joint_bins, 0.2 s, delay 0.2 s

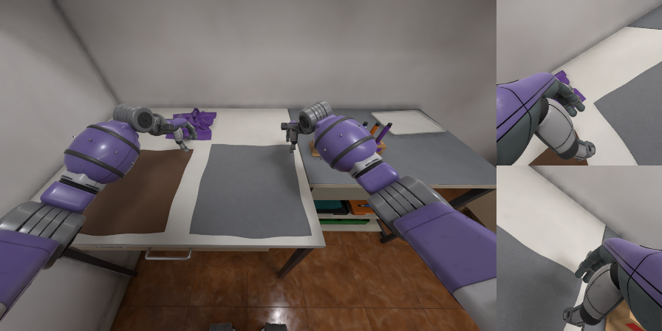R joints 76 23 -43 68 29 -67 29, 674 -173 873, -1 0 -100, 100 -1 -1, 50, tips 15 15 124, 21 79 126, 4 79 125, -12 80 122. L joints 67 36 -31 79 51 -61 11, 644 226 906, 5 -19 -98, -98 17 -9, 49, tips 15 -15 125, 24 -79 126, 7 -79 126, -10 -40 66. Torso joints 446. Base. Head 0 49. Camera 158 0 1328, 66 0 -75, 0 -100 0

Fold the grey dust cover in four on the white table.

131 120 127 107 127 141 123 131 128 128 128 128 128 128 128 128 128 128 128 128 147 97 115 84 99 131 142 132 128 128 128 128 128 128 128 128 128 128 128 128 128 128 128 128 128 128
